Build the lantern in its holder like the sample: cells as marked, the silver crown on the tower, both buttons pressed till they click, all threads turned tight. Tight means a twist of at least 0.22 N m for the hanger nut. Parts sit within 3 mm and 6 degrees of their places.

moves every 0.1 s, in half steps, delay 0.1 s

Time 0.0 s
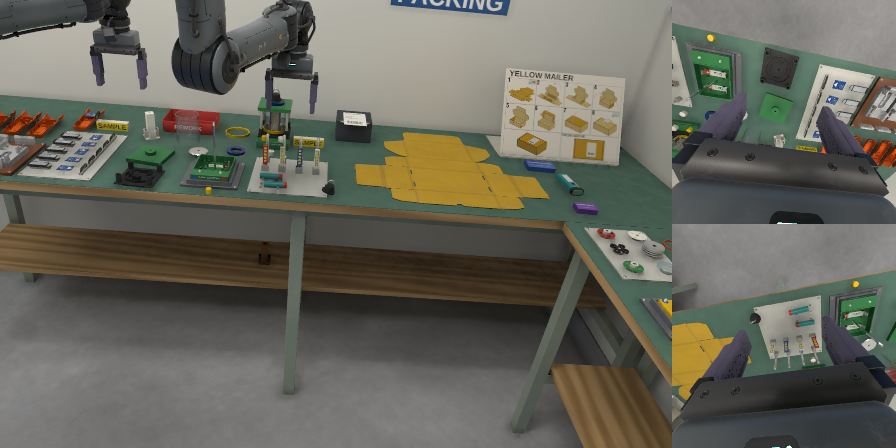C531 R482611570500600500400500500094e449563485 L376609584500600500400500500094e336559502

hold
B502499500
B509496500
B518492500
B526488500
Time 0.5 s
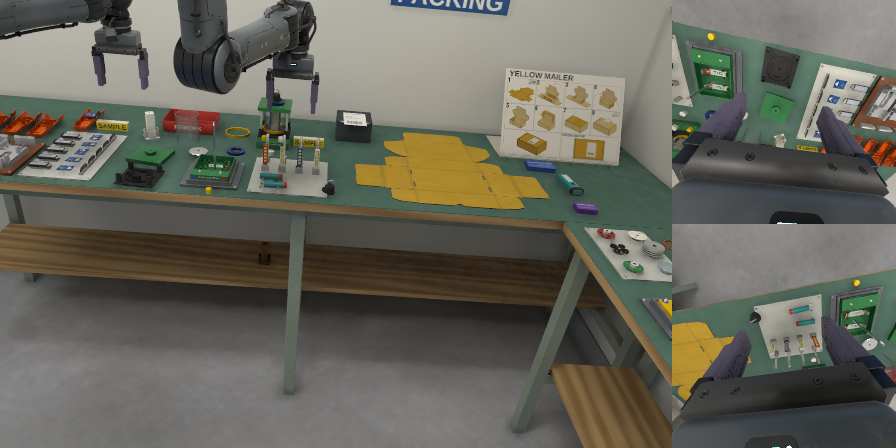C531 R483611573500600500400500500094e451563489 L377609587500600500400500500094e338559506

B534484500
B541480499
B547478499
B552476500
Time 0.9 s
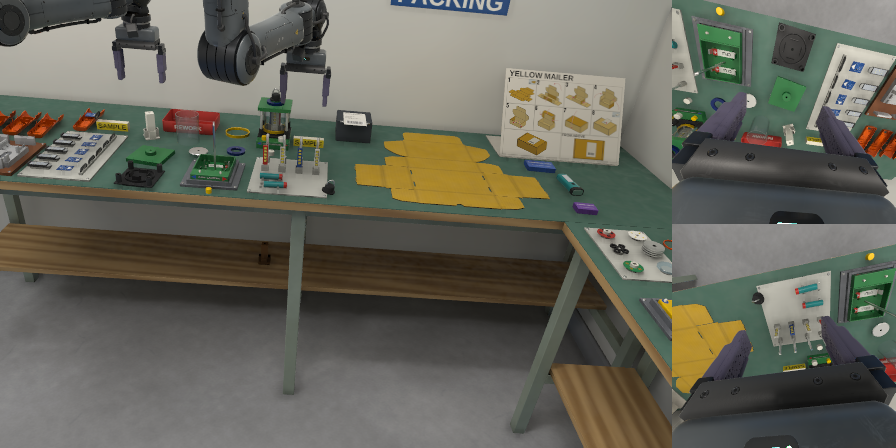C531 R492611591500600500400500500094e459563507 L386609605500600500400500500094e346559524

B556474500
B559472499
B560472499
B560472500
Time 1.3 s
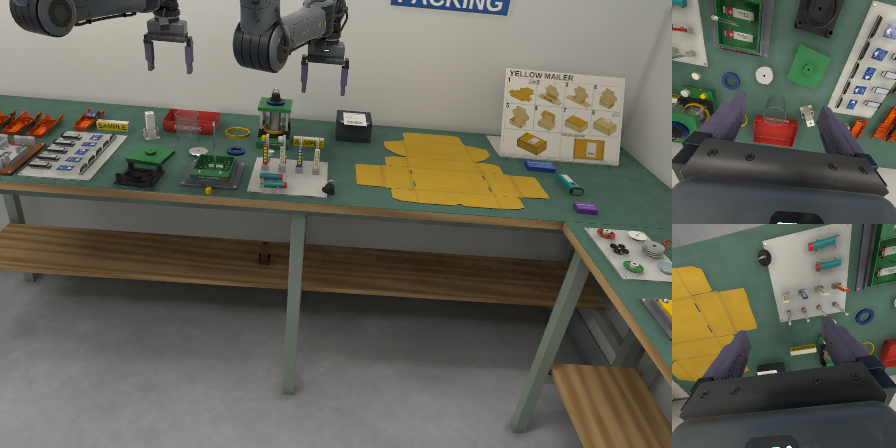C531 R504611617500600500400500500094e472563533 L398609631500600500400500500094e358559550

B559473500
B557473500
B553475499
B548477499
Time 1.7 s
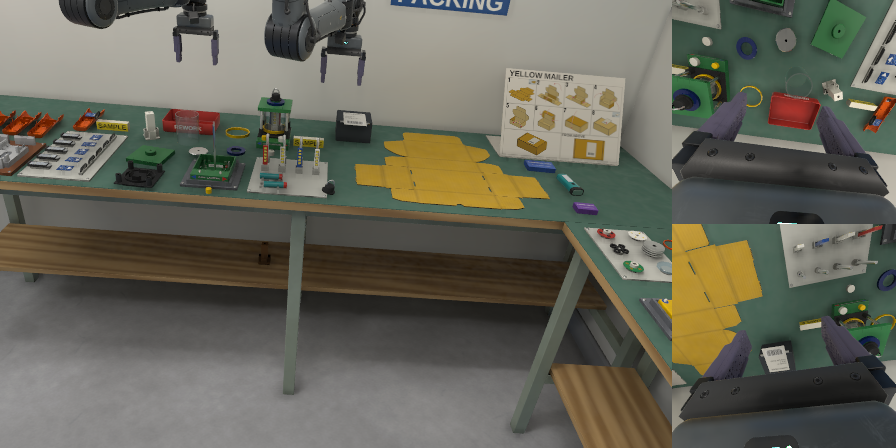C531 R516611643500600500400500500094e484563558 L410609657500600500400500500094e370559576

B543480500
B536484500
B528487500
B520490500
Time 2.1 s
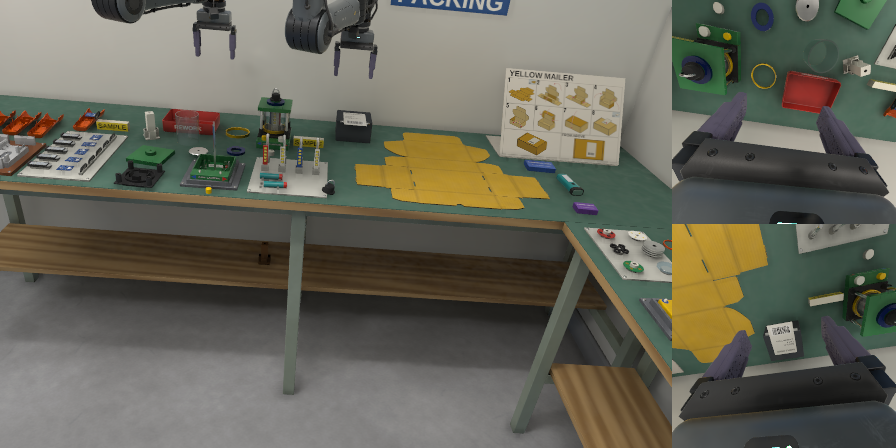C531 R524611660500600500400500500094e491563575 L418609674500600500400500500094e378559592

B512494500
hold
hold
hold
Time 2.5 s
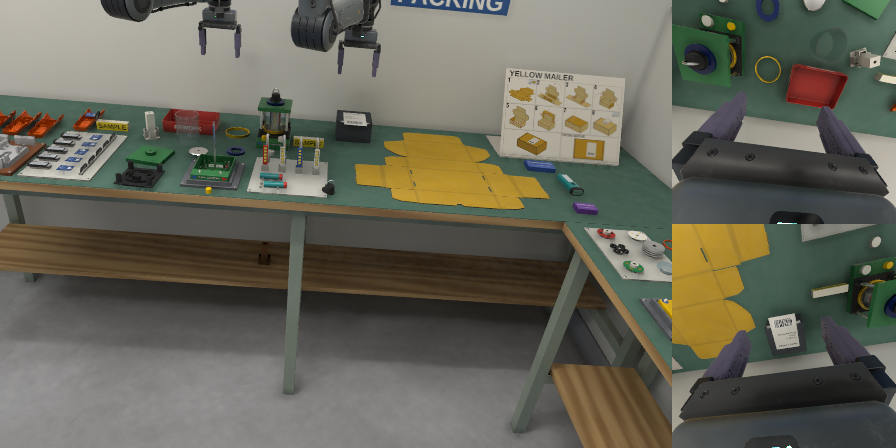C531 R526611662500600500400500500094e493563578 L420609676500600500400500500094e380559595

hold
hold
hold
R483508480500500494460 L489510472500508500460
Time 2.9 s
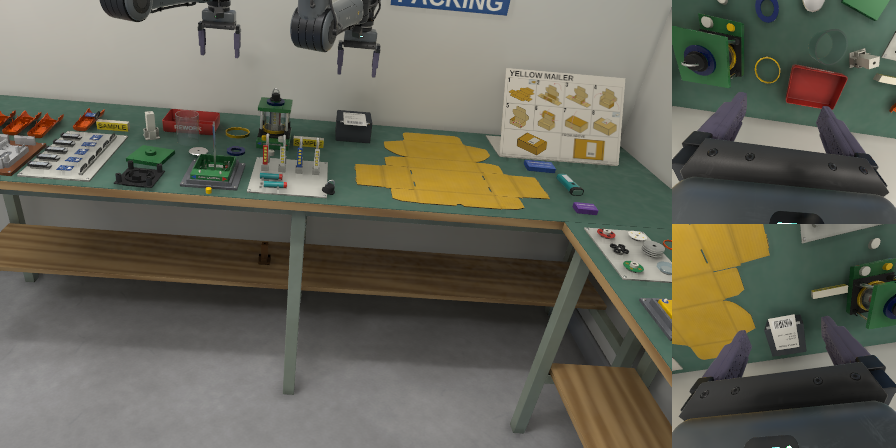C531 R526611662500600500400500500094e493563578 L420609676500600500400500500094e380559595

R466516458500500485460 L480522441500518500460
R449528434499500482460 L469538411500526500460
R441532430500500479500 L466544404500530500500
R435536426501500477500 L465548398500532500500
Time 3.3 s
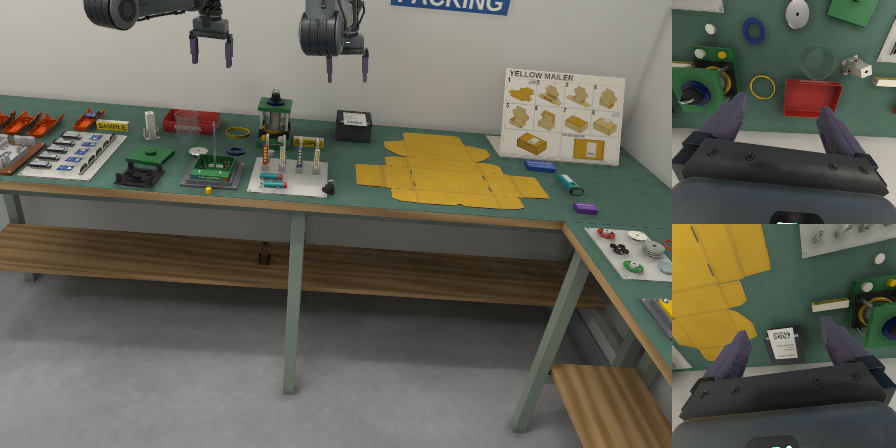C531 R515616650514599500401514500079e502562560 L413616660500600500402500518080e372563579

R435538426501502477460 L464550396500534500460
R439536429504518478464 L462548397498532501464
R440532435511536480500 L463546400498532501500
R445530435519552482500 L465544406500530500500
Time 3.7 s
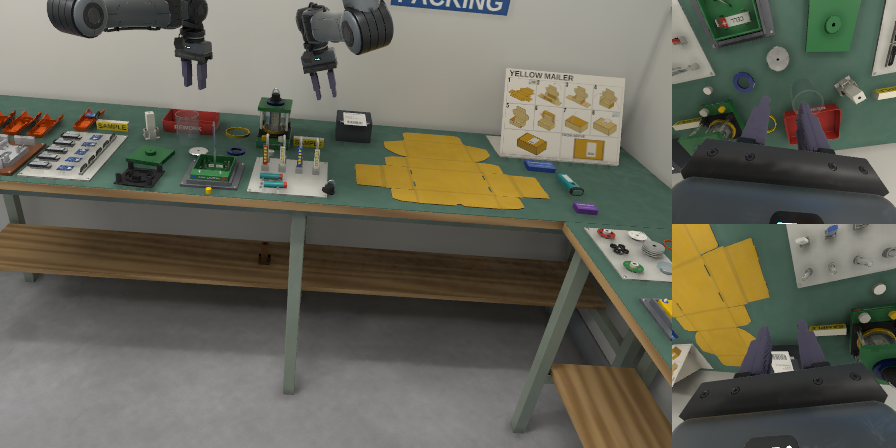C531 R501624634532595500406531515028e527554557 L405627636500600500410500543030e360562559

R447530437524564482500 L467542412500528500500
R445532435528572487500 L467542412500528500500
R436536434534580494500 L465546404500530500500
R430538427537582497500 L462548397500530500500
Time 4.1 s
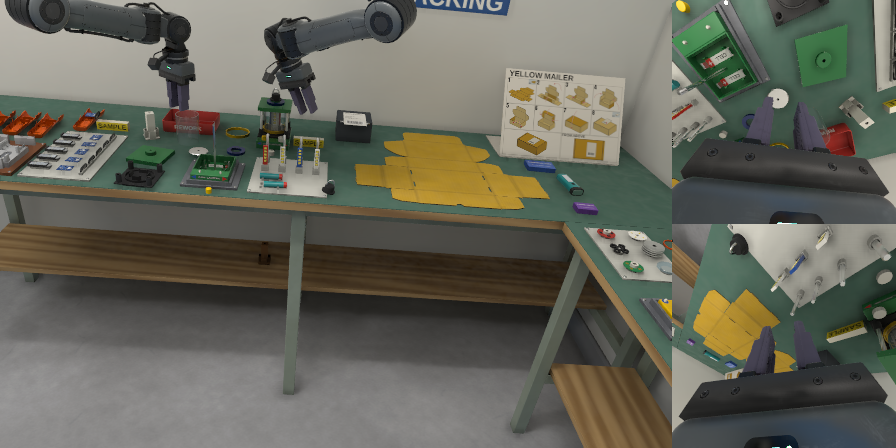C531 R488632618541591500432531567028e534551571 L398637616500600500422499562030e345557547

R427538426537582499500 L463546398499532498500
R435534430534578502500 L468540416498528499500
R441530436530568501500 L479534439498518501500
R456526453523552501500 L489522466500510500500
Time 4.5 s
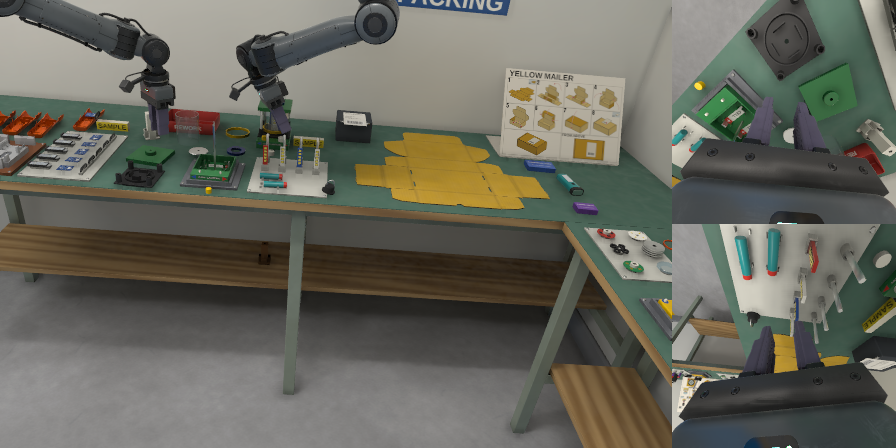C531 R474640602542591500482508598028e526555577 L391646597500600500436500576030e329550546

R470520471517536501500 L495508489
R485512484508520500500
R496504495
R500500500500502500500
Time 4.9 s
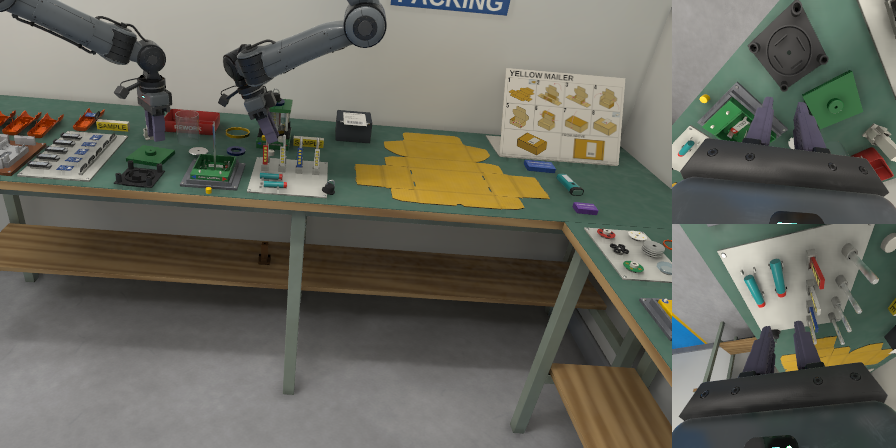C531 R469642598542591500500500600028e522557578 L390647595500600500437500577030e328549546

hold
hold
R500506500 L500506500
R500520500e500518500 L500520500e497518505
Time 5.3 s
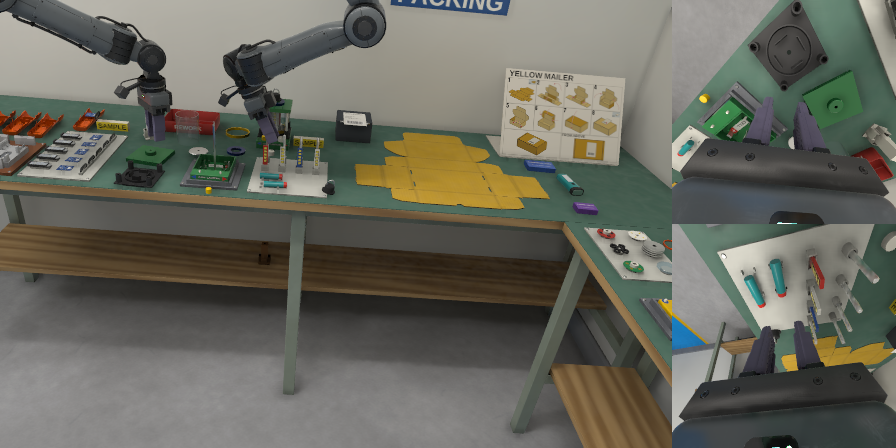C531 R469643598542591500500500600028e521557577 L390647595500600500437500577030e328549546

R500534500e502536501 L500534500e497536503
R500544500e502544499 L500544500e498544501
R500546500e499542498 L500544500500502500500e500542500
R499540498e501540502 L500540500e500540500
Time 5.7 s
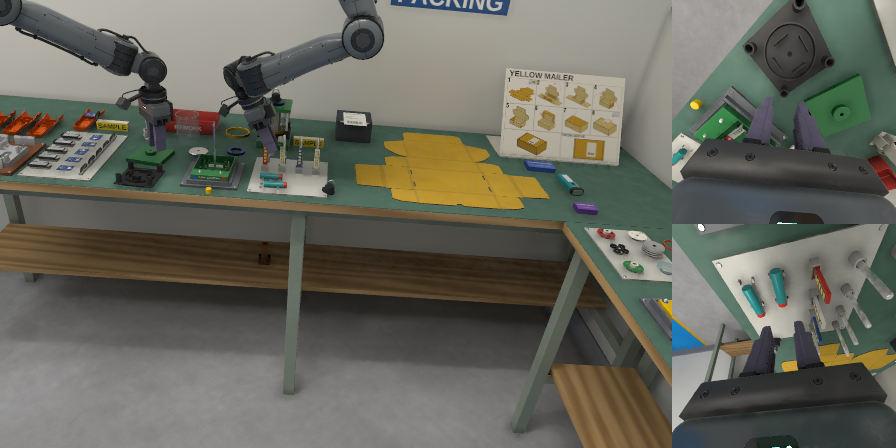C531 R469652598542591500500500600028e521566577 L390657595500600500437500578030e328558547

R500526500e504532507 L500526500e497532497
hold
hold
hold
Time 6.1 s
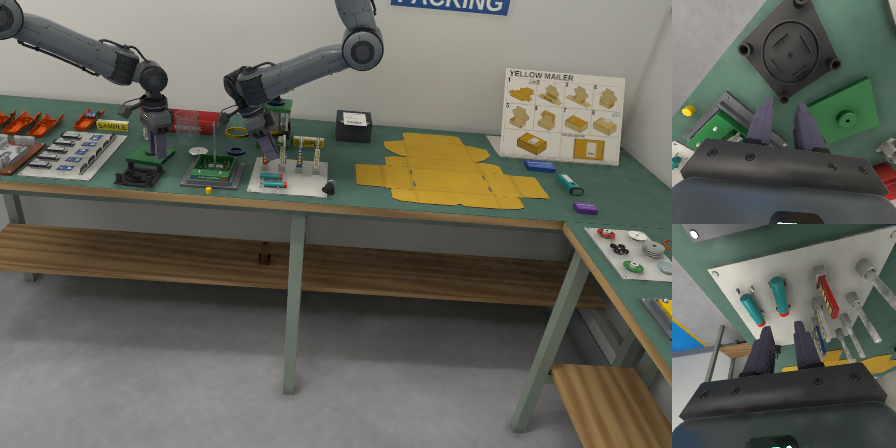C531 R469655598542591500500500600028e522570578 L390660595500600500437500578030e327562547

hold
hold
R500500500494482506500
R498498501485462513500
R501500498480444517500
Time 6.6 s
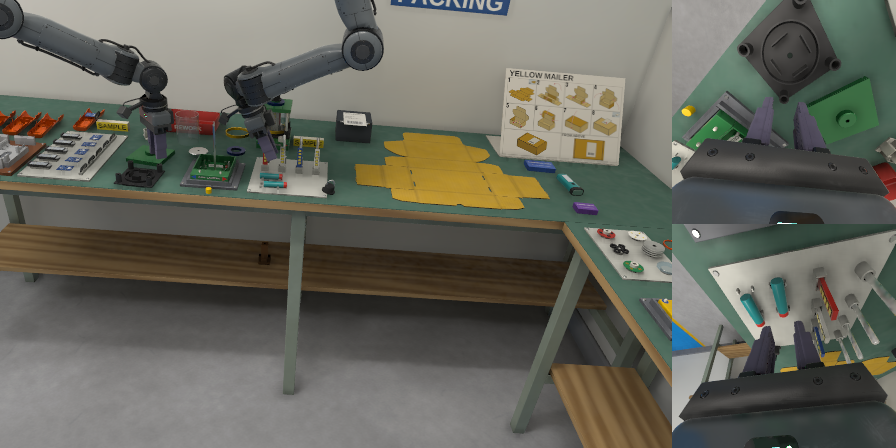C531 R469655598539592500490504599028e524570574 L390660596500600500437500578030e327562547

R499504498477430520500
R498506499476418524500
R496506501477408528500
R498506501481404527500
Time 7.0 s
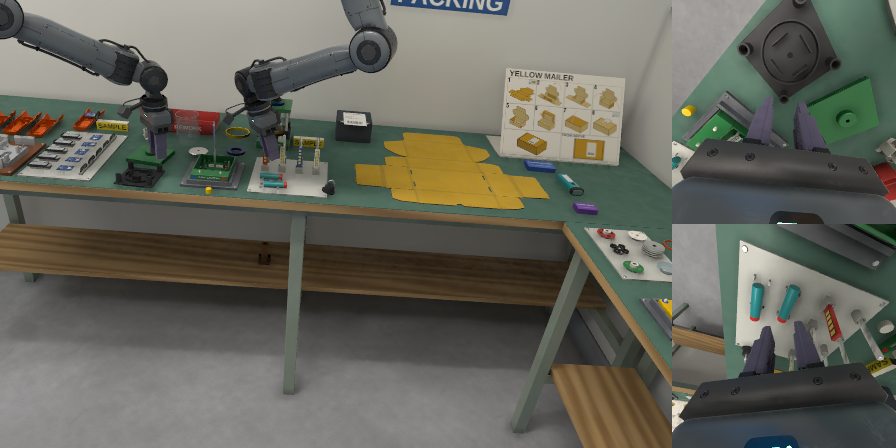C531 R469656598522597501437514576028e528566555 L390660596500600500437500578030e327562547

R498506501487404527500e504478432
R499506502494402527500
R498504501498402528500
R496504499502402529500
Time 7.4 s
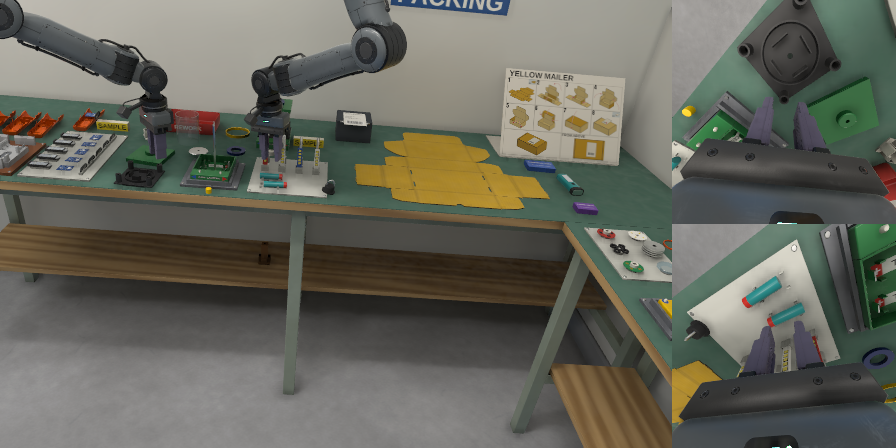C531 R468657598501600501401501511028e530562545 L390660595500600500437500578030e327562547

R496504499506402527500
R498504501513404528500
R498502501517406528500
R498502499523408527500
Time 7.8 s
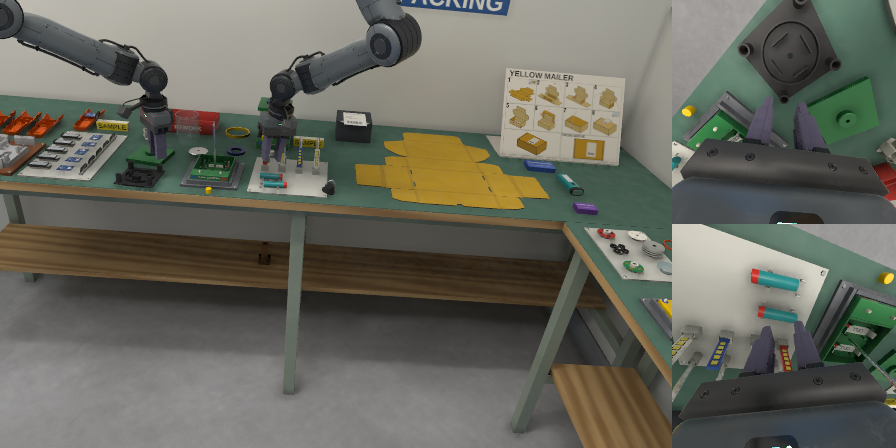C531 R468658598479598501422483439028e541558554 L390660596500600500437500578030e327562547

R498504499527410527500
R498502499528420525500
R499502502527434521500
R498504501524450516500
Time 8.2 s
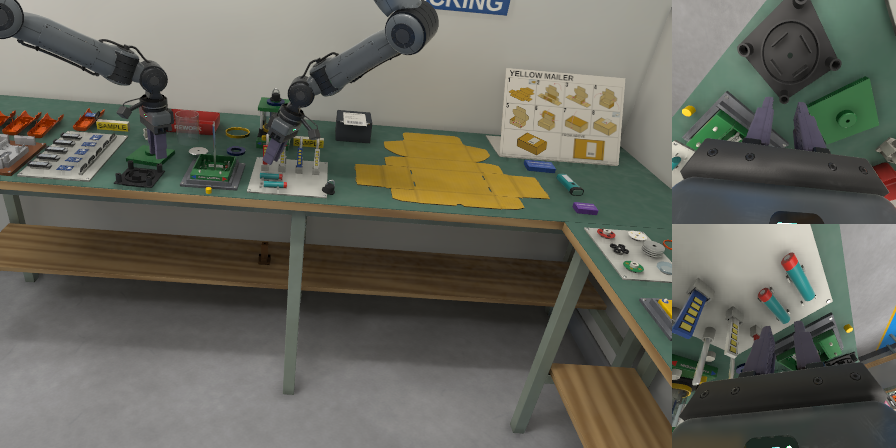C531 R467659598460592500478491403028e548553561 L390660596500600500437500578030e327562547

R498502501518464511500
R498502501508482506500
hold
R498500499500500500500
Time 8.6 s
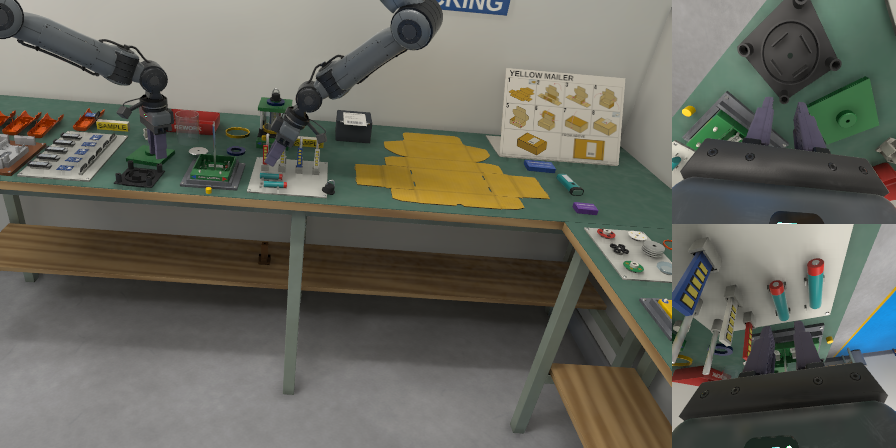C531 R467659598453588500501500400028e549552563 L390660596500600500437500578030e327562547

hold
R502504499
R504524501500504500500
R504546501500508500500
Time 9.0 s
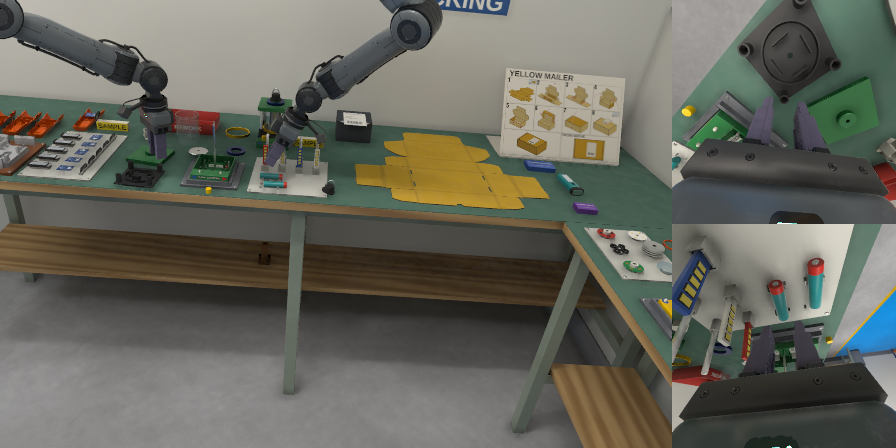C531 R467660598453588500500500400028e548553563 L390660596500600500437500578030e327562547

R502550499
R501542502
R501524502
R502508499500500500472
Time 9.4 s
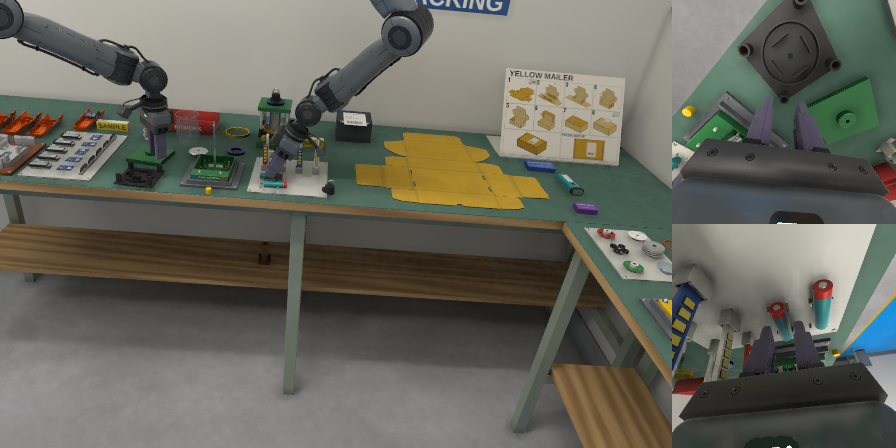C531 R467670598453588502497500400028e544557563 L390660596500600500437500578030e327562547

hold
hold
hold
hold
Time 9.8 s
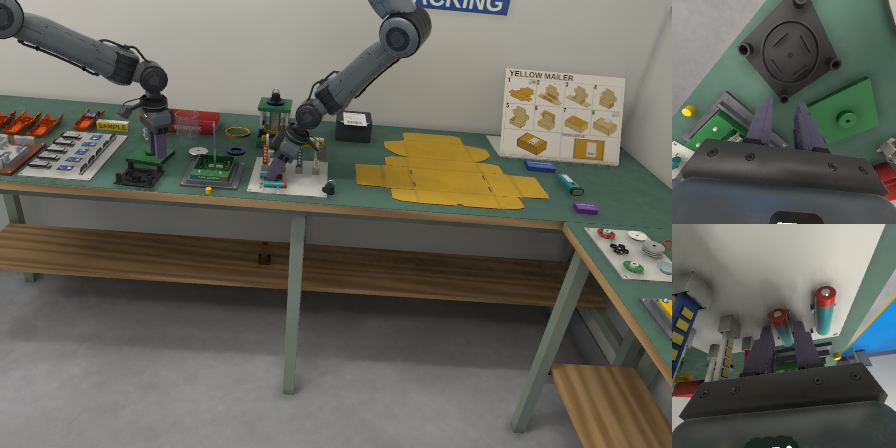C531 R467670598453588502497500400026e544557563 L390660596500600500437500578030e327562547

hold
R500494500
R498464501
R492436502
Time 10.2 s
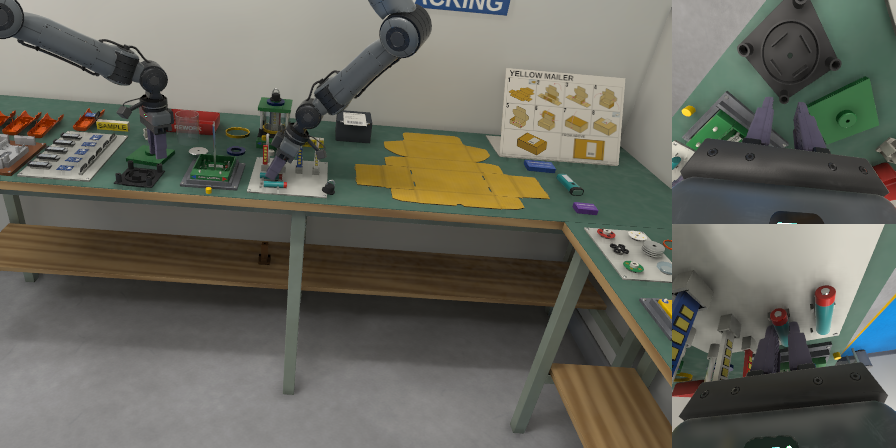C531 R467669598453588502497500400017e546556563 L390660596500600500437500578030e327562547

R462432514496498499500
R423444523492498500500
R395476534490498501500
R387506534490496501500
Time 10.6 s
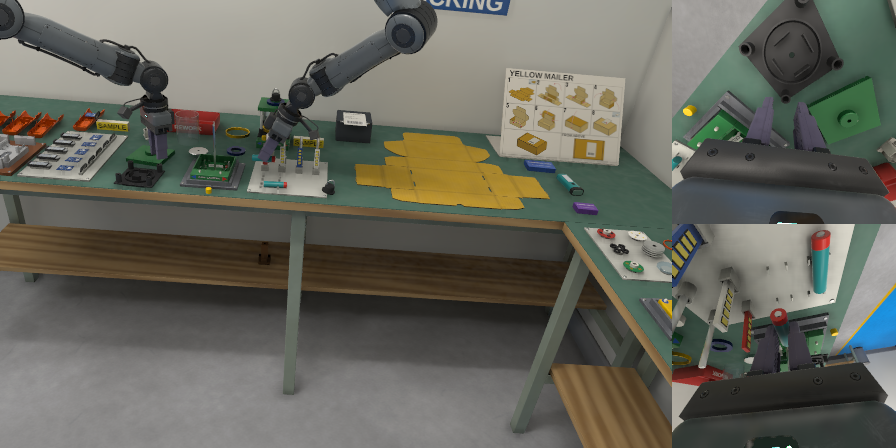C531 R456656602453588498498496400017e541559567 L390660596500600500437500578030e327562547

R388518536492496500500
R392518535492498500500
R414518520
R441516505498500499500
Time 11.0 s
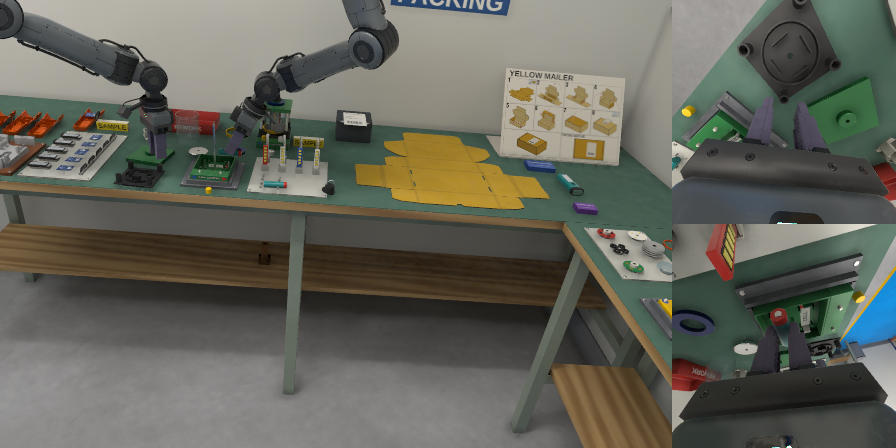C531 R431659610453588491500490401017e521570576 L390660596500600500437500578030e327562547

R474512497
hold
R501500502
hold
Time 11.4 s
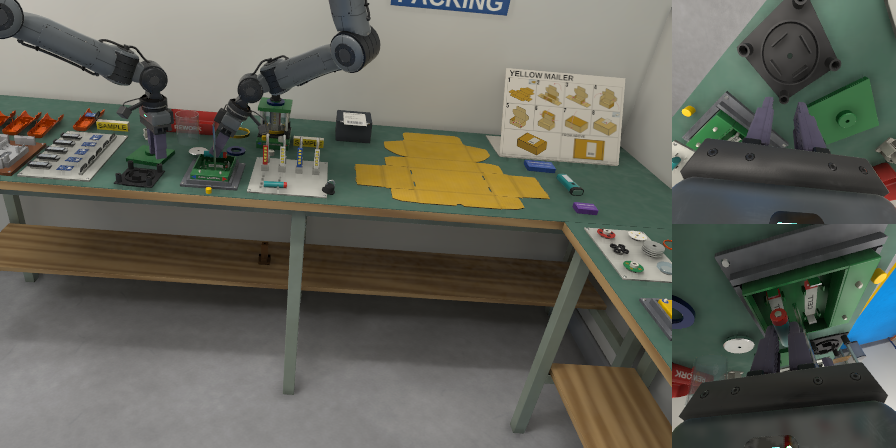C531 R426662610454588490500489401017e518572577 L390660596500600500437500578030e327562547

hold
R500512500
R502526499
R502528499501500502500
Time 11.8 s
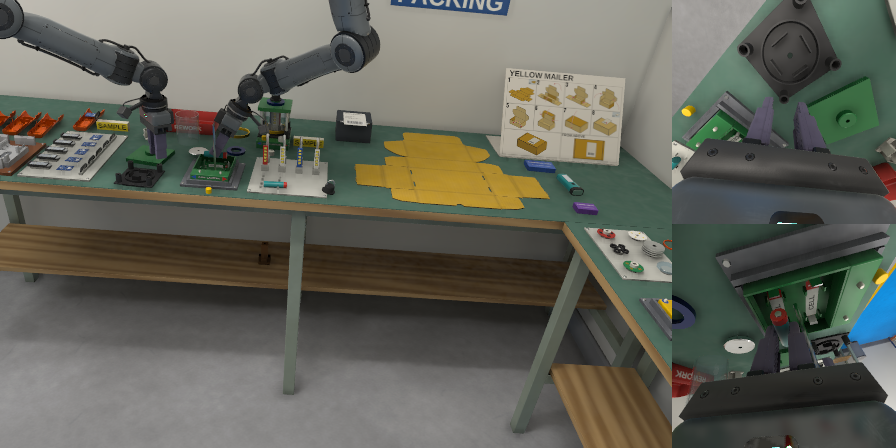C531 R426664610454588490500489401017e517572578 L390660596500600500437500578030e327562547

R500524500
R500522500
R500522500
R499516498
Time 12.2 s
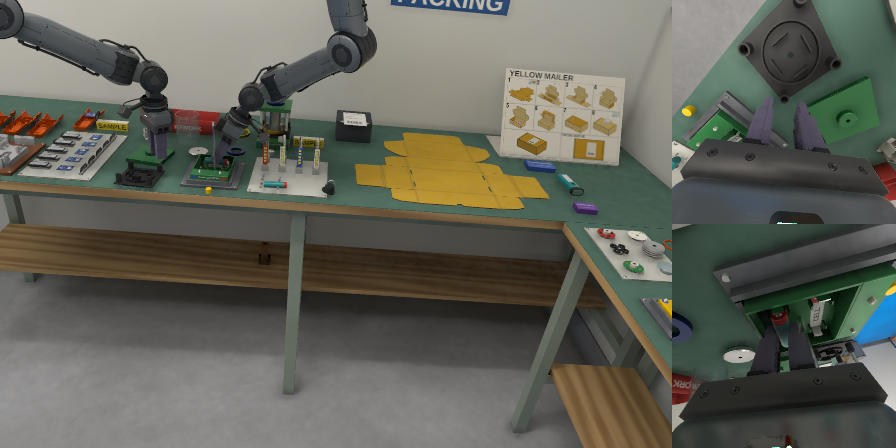C531 R426668610452587490500489401017e515572578 L390660596500600500437500578030e327562547

hold
hold
R500504500
R500498500500500500510
R500498500500500500504
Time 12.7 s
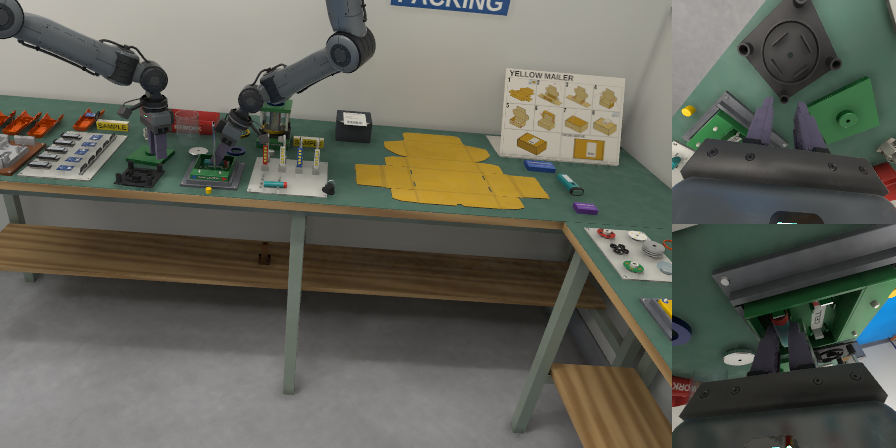C531 R426669610453588490500489401017e515572578 L390660596500600500437500578030e327562547

hold
hold
R502494499
R514474498
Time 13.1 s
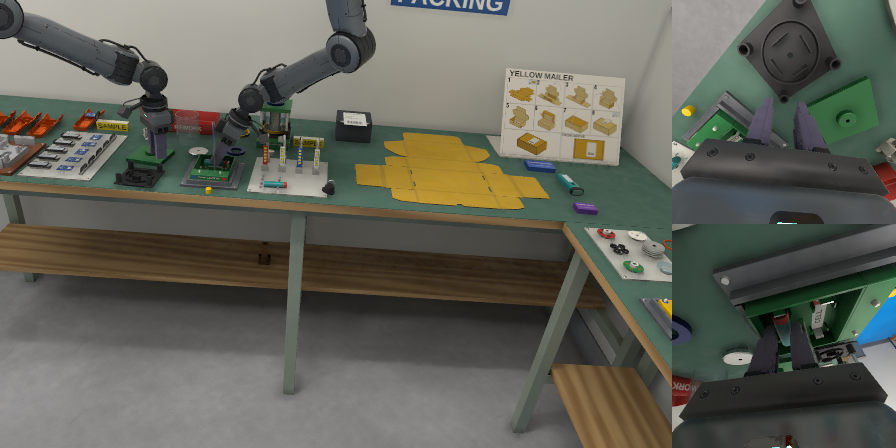C531 R426668610453588490501489401021e515572578 L390660596500600500437500578030e327562547

R530454497
R553452488504500499500
R570460477510498499508
R584478460515498502500
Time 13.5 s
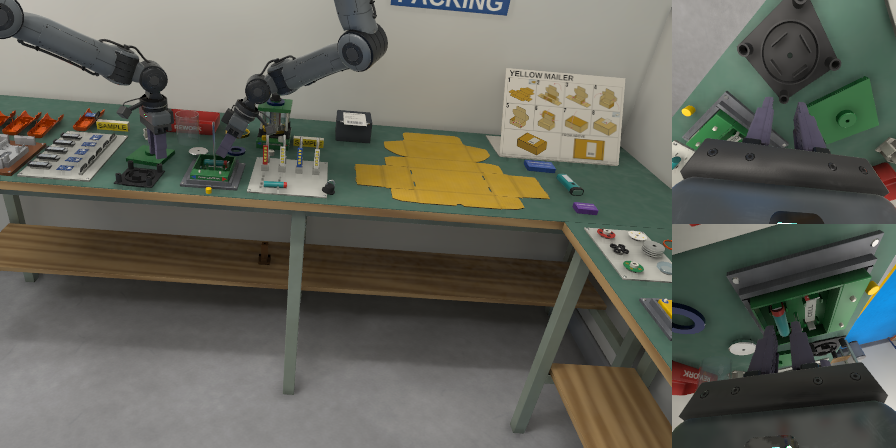C531 R435659608453588493501492400021e529567573 L390660596500600500437500578030e327562547

R589494448518498503500
R589500442519496500500
R587502444521496500500
R586502447521498500500
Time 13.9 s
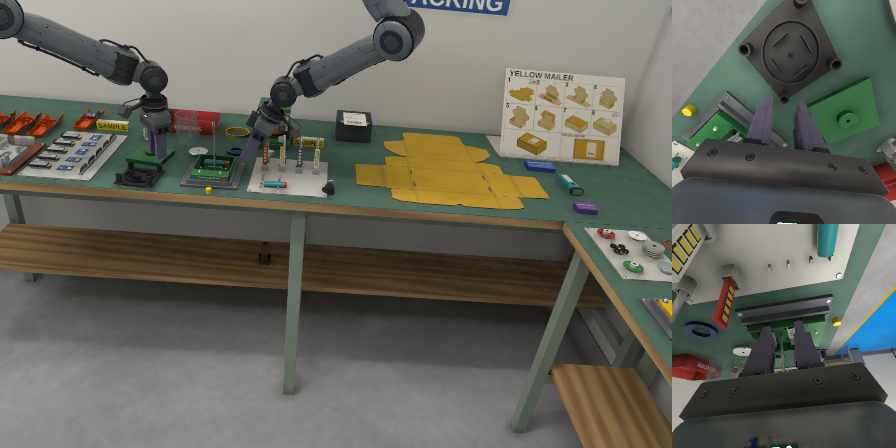C531 R454657597453588503503506400029e547554561 L390660595500600500437500578030e327562547

R582502448519498500500
R563504460517498501500
R540506475511498501500
R517504488
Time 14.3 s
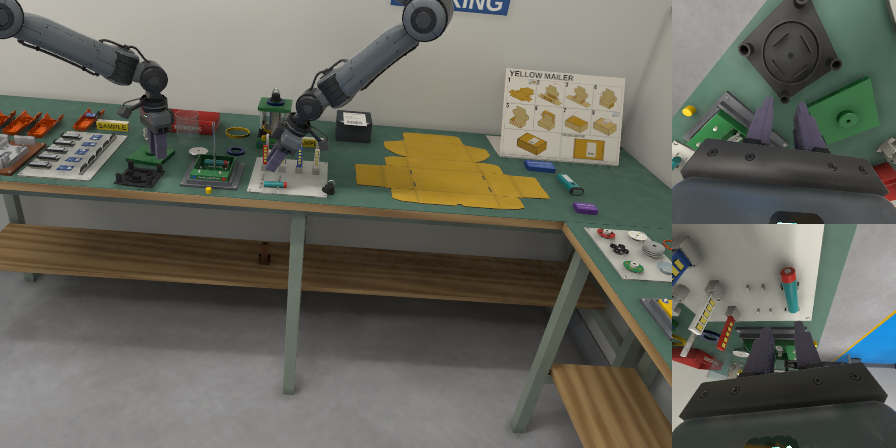C531 R470658586452587514505519402029e555545554 L391660595500600500437500578030e327562547

R506502498502500499500 L498500501
hold
hold
hold
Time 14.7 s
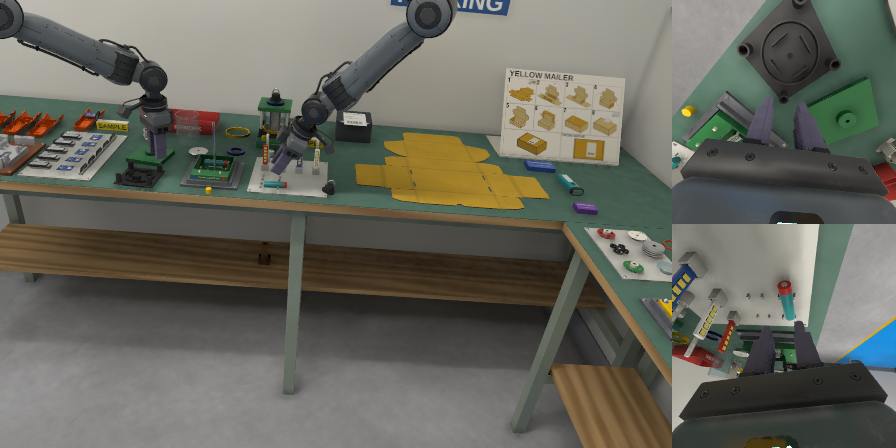C531 R472658586452587515505520402029e555544554 L390660595500600500437500578030e327562547

hold
R501522498499498496500
R503546497500496494500
R500552500501498496500
R500544500
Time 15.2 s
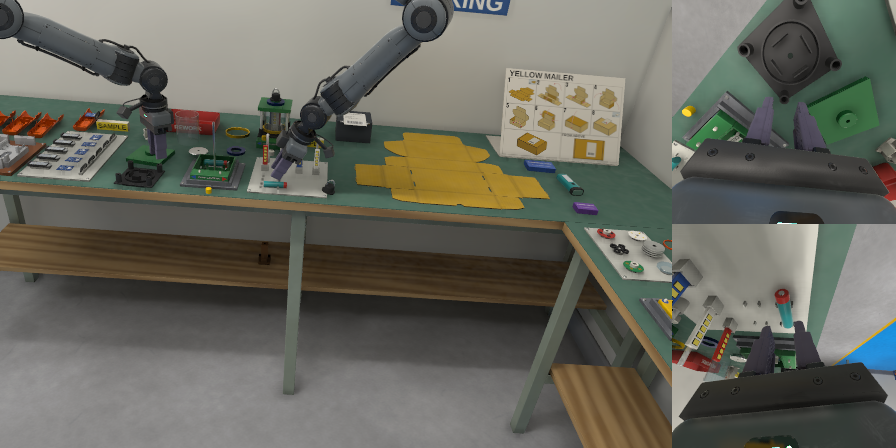C531 R472665585454588515507520402029e551549554 L390660595500600500437500578030e327562547

R500526500
R502508499
hold
R502500499500500500471
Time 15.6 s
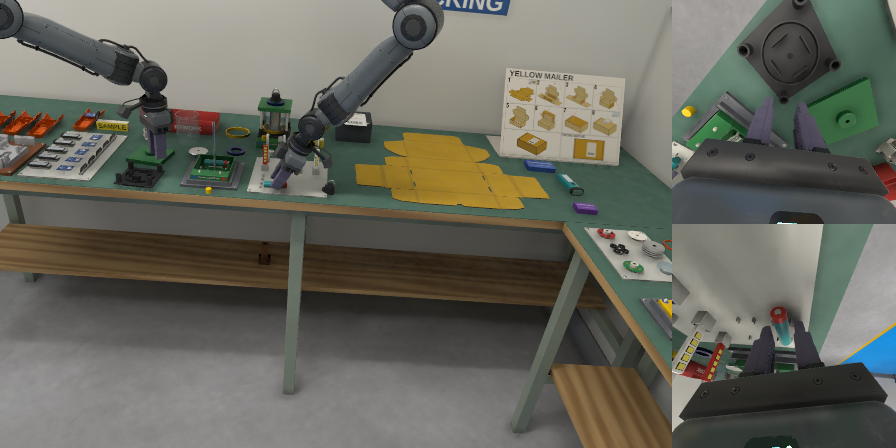C531 R472670585455588515507520402029e549551554 L390660595500600500437500578030e327562547

R500500500
hold
hold
hold
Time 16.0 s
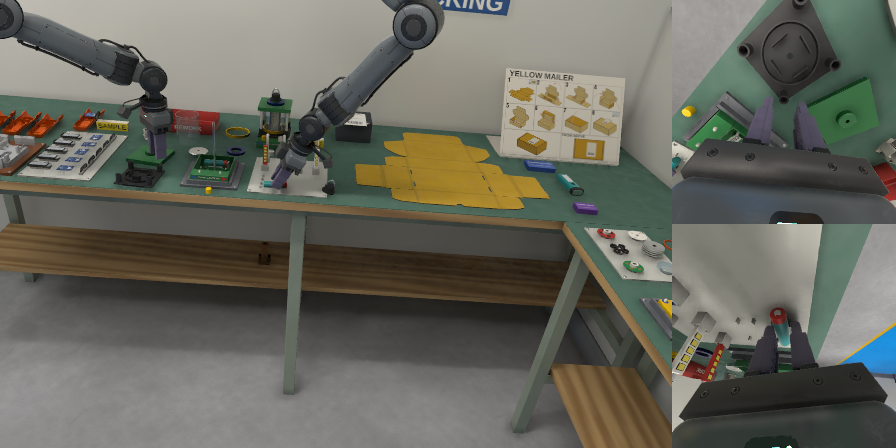C531 R472670585455588515507520402020e549551554 L390660595500600500437500578030e327562547

hold
hold
hold
hold
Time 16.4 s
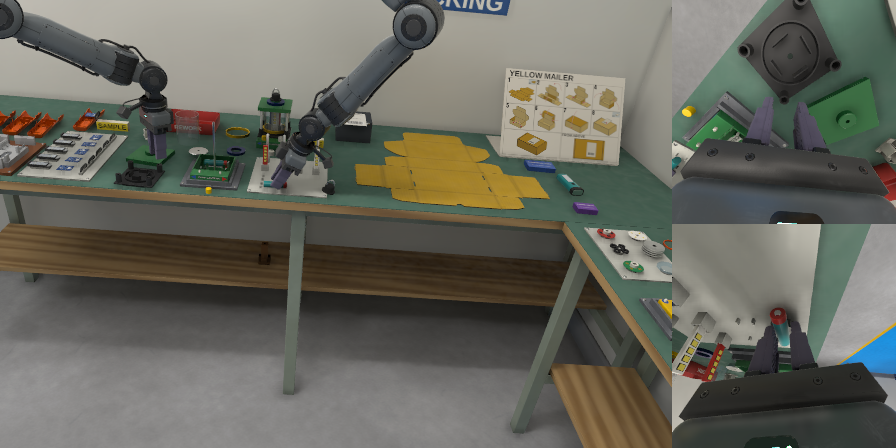C531 R472670585455588515507520402020e549551554 L390660595500600500437500578030e327562547

hold
hold
hold
hold
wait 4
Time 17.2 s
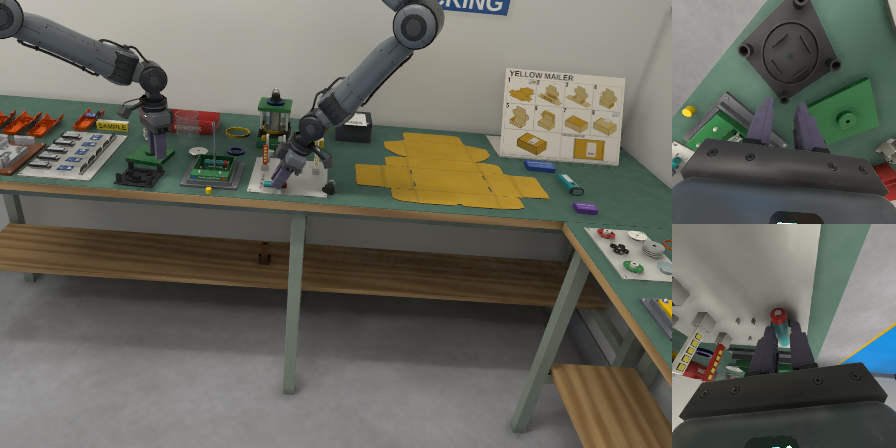C531 R472670585455588515507520402020e549551554 L390660595500600500437500578030e327562547

hold
hold
hold
hold
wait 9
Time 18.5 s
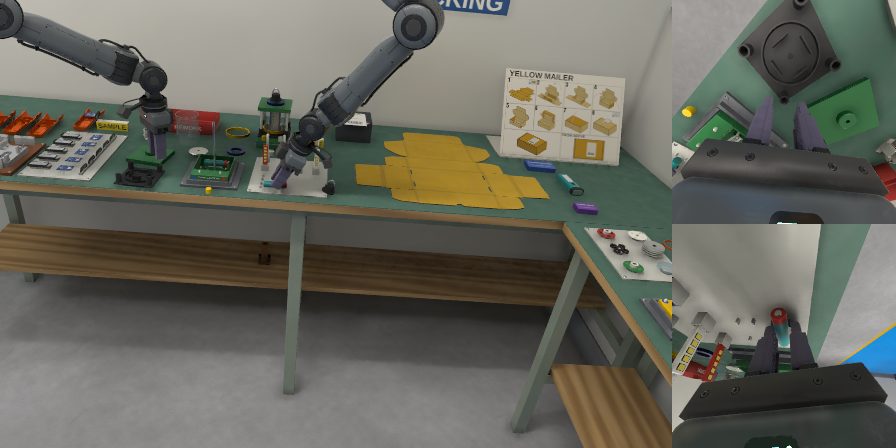C531 R472670585455588515507520402020e549551554 L390660595500600500437500578030e327562547

hold
hold
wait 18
R499494502
R497472503
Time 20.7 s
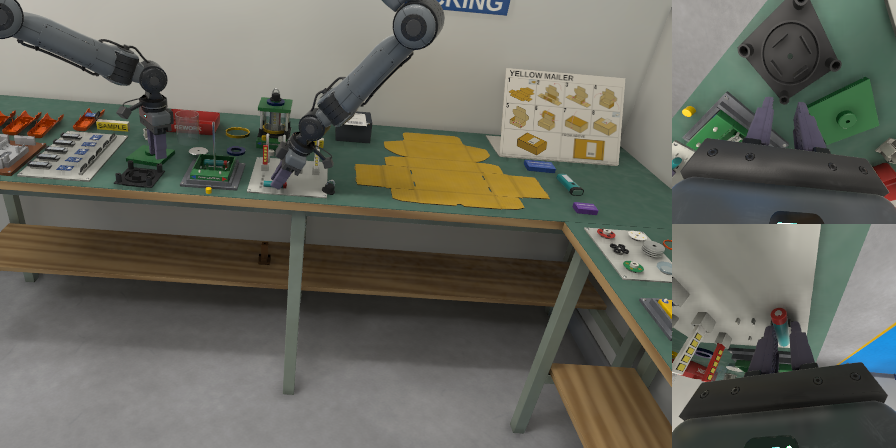C531 R472670585455588515507520402020e549551554 L390660595500600500437500578030e327562547

R489448505500500500500
R459450508496502499500
R423470521494504500500
R399478531494504500500
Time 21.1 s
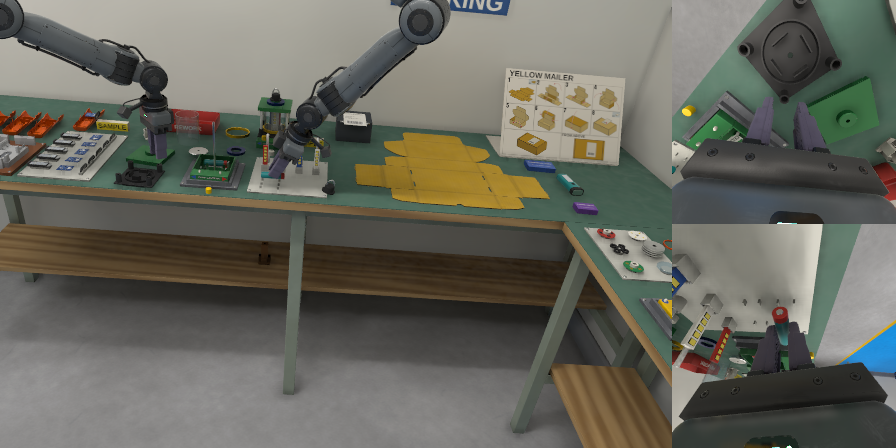C531 R466661587455588514506519402016e549551554 L391660595500600500437500578030e327562547

R401480530494504500500
R404482529494506500500
R406486529494506500500
R413502524494504500500
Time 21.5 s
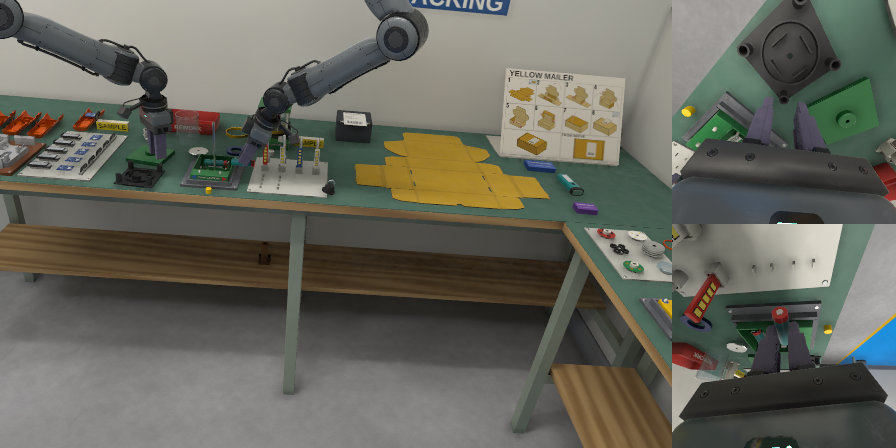C531 R444657594456589512502514401016e536562557 L390660595500600500437500578030e327562547

R429520520
R444520509498502501500
R457514503
R477508499
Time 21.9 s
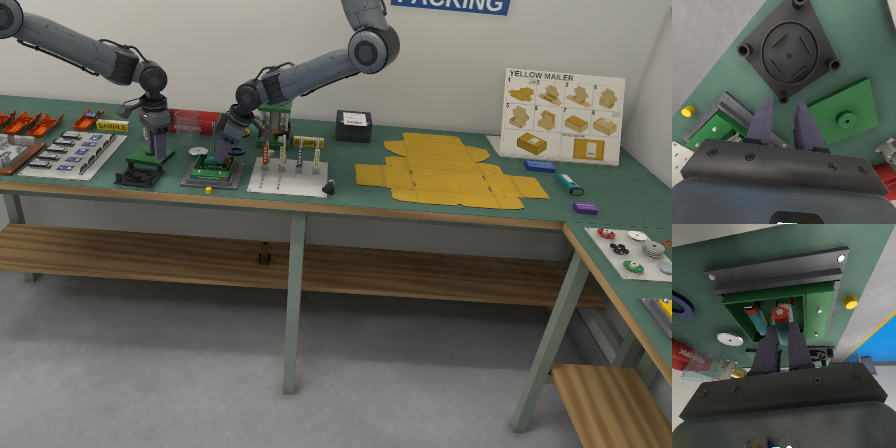C531 R429660598456589510500511401016e524568559 L390660595500600500437500578030e327562547

hold
hold
hold
hold
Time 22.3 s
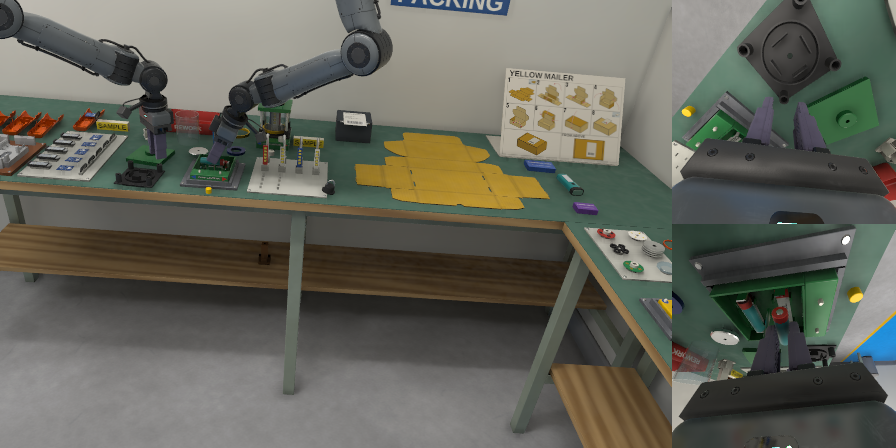C531 R427661598456589510500511401016e523569559 L390660595500600500437500578030e327562547

R500514500
R502526499
R500528500
R500524500
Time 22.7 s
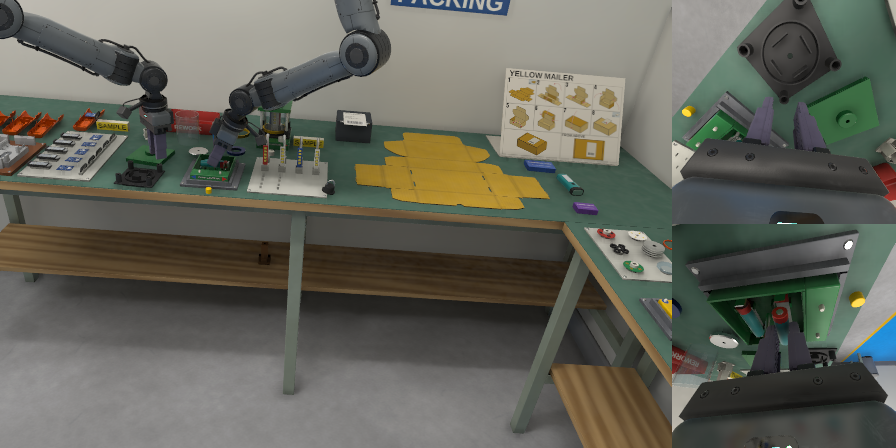C531 R427664598456589510500511401016e521570560 L390660595500600500437500578030e327562547

R499522498
R498520501
hold
hold
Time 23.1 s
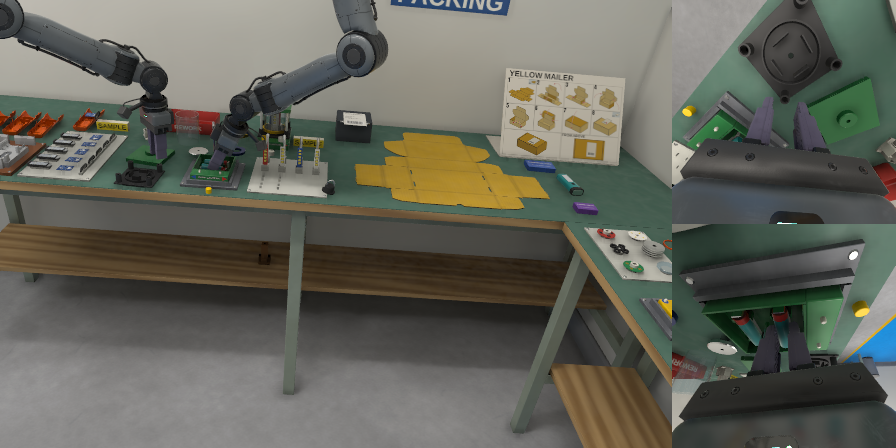C531 R427667598456589510500511401016e521570560 L391660595500600500437500578030e327562547

hold
R498510501
R498504501499500498510
R498504501500500500505
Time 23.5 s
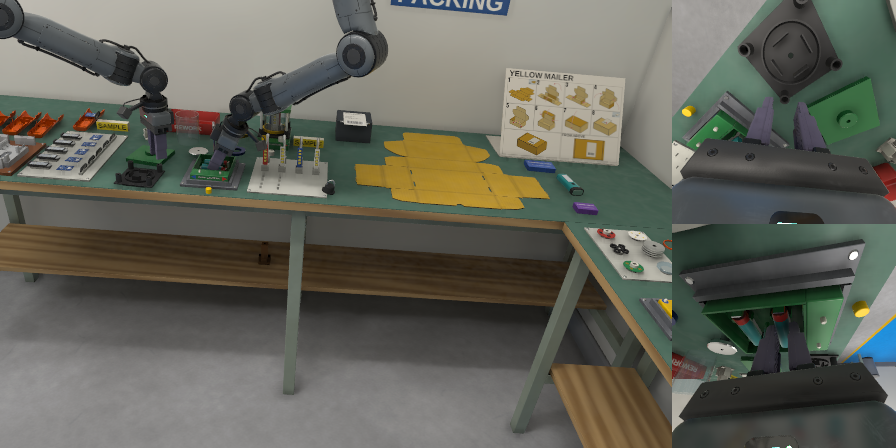C531 R427667598456589510500511401016e521570560 L390660595500600500437500578030e327562547

hold
hold
R498496501
R500480500
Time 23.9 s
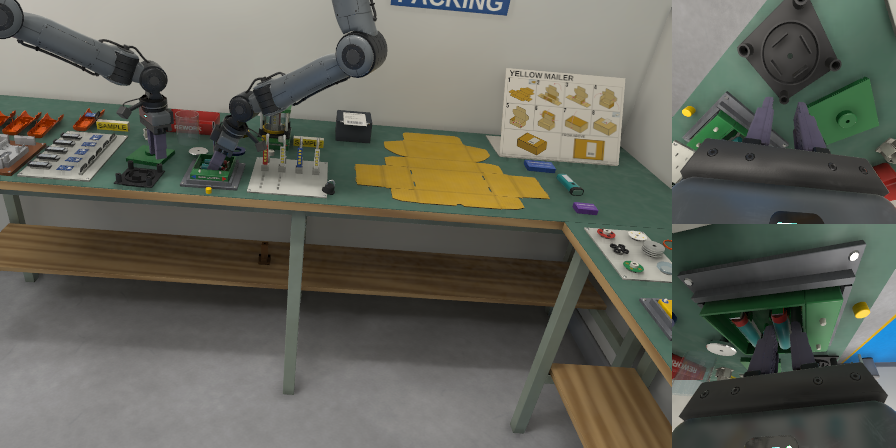C531 R427667598456589510500511401021e521570560 L390660595500600500437500578030e327562547

R500466500
R500476500
R500492500
hold
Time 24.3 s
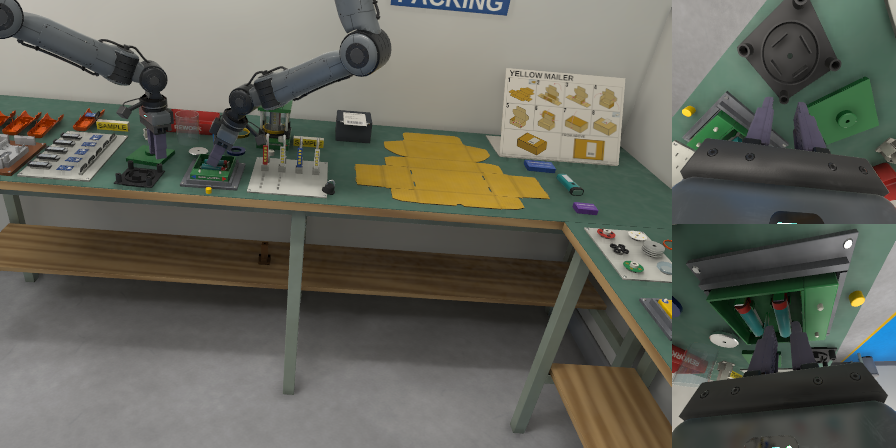C531 R427662598456589510500511401021e523569559 L390660595500600500437500578030e327562547

R500500500500500500479
hold
hold
hold
hold
